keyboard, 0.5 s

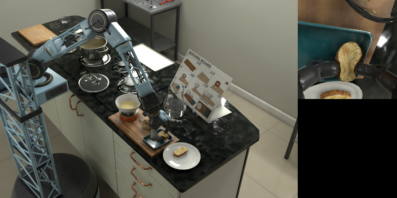R 82 1333 1449, 28 96 9, 64 -26 72, 26, tips 0 -26 157, 30 119 162, 0 24 160, -30 120 161. Base. Camera 1367, 0 60 80, 100 0 0

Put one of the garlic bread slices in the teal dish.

> a1 f10 x1
